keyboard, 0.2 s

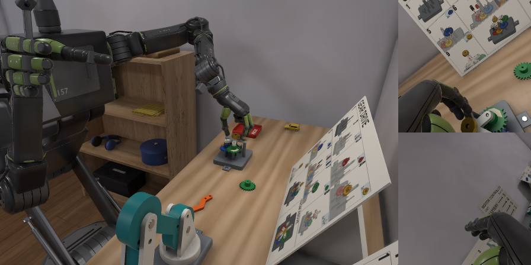R -160 63 367, 96 2 -28, -26 -23 -94, 96, tips 15 -12 123, 21 106 124, 4 106 125, -13 107 122, -28 104 102. L 115 392 818, 0 100 1, -93 0 38, 35, tips 15 -22 124, 24 -72 125, 7 -72 125, -10 -40 66, -21 -39 60. Base. Camera 491, 0 43 90, 100 1 0

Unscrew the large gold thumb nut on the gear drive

L> w1 e18 x1
